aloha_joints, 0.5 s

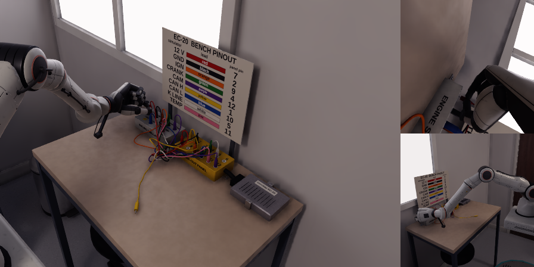R joints -34 62 76 60 -50 -99, 858 325 73, 79 -55 -27, 56 83 -5, 0, tips 25 55 154, 26 80 156, 9 64 89, -15 62 79, -32 60 72. Torso joints 582. Base. Camera 57 -570 778, 65 51 -57, 65 -76 6
[-0.591, 1.081, 1.335, 1.039, -0.868, -1.734, 0.00, 0.025, 0.055, 0.154, 0.026, 0.080, 0.156, 0.009, 0.064, 0.089, -0.015, 0.062, 0.079, -0.032, 0.060, 0.072, 0.582, 0.000, 0.000, 0.000]

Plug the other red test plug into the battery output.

[-0.579, 1.049, 1.347, 1.033, -0.798, -1.729, 0.00, 0.025, 0.053, 0.154, 0.026, 0.082, 0.156, 0.009, 0.064, 0.089, -0.015, 0.062, 0.079, -0.032, 0.060, 0.073, 0.582, 0.000, 0.000, 0.000]
